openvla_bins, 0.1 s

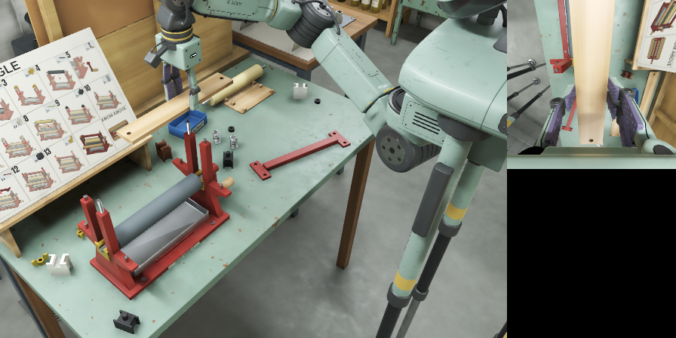R -156 -161 1088, -1 73 68, -76 -45 47, 51. Base. Camera 928, 0 -74 -67

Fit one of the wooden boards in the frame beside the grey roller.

137 139 117 128 128 128 89 128 128 128
